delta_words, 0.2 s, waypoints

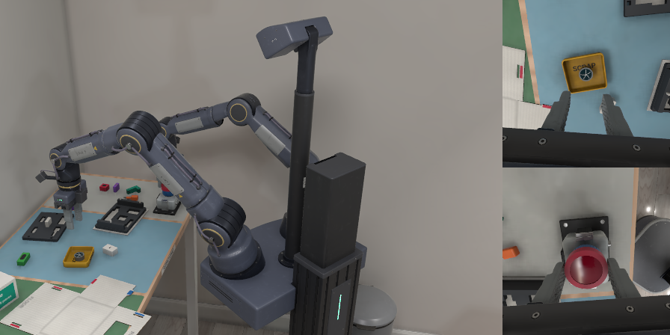R -277 1004 1825, 0 100 0, 99 0 -17, 53. L -517 946 1474, 0 100 0, 25 0 97, 40. Base. Camera 1089, 1 45 89, 100 -3 0

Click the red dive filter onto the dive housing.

R down 14 tipaway 1 close 12 L down 1 tipaway 0 B500500500
